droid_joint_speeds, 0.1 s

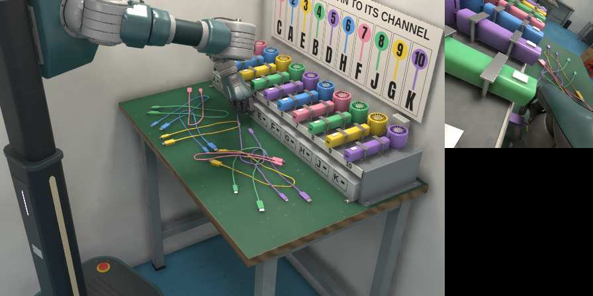R joints 72 28 -104 77 -117 97 -5, 549 -200 29, 20 -4 -98, -43 -90 -5, 10, tips 17 29 106, 18 64 107, 7 45 64, -10 43 56, -23 42 51. Torso joints 766. Base. Camera -659 -1131 892, 64 54 -55, 65 -76 0

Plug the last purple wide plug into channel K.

[0.01, 0.35, 0.05, 0.39, 0.10, 0.21, 0.43, 0.88, 0.000, 0.000, 0.000, 0.000, 0.000, 0.000, 0.000, 0.006, 0.015, 0.000, -0.003, -0.015, -0.001, -0.011, 0.036, -0.001, 0.000, 0.000, 0.00]
